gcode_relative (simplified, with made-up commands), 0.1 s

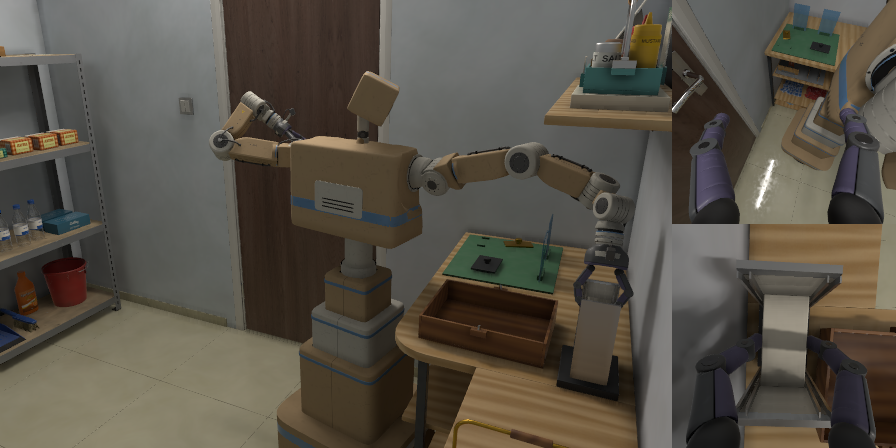R -192 -811 960, -39 -8 -92, -19 98 0, 46, tips 0 -31 146, 0 32 146. L 165 365 1157, 36 -72 -60, -86 -50 7, 126, tips 0 75 146, 0 -74 147. Base. Camera -1440 -989 1554, 75 57 -33, 60 -80 -1

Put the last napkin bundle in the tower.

T1 G91 G1 X0.0 Y0.0 Z0.0 A0.0 B0.0 C0.0 S41.7
T1 M100 (thumb) 0.0 -9.5 1.8
T1 M100 (index) 0.0 12.0 2.8
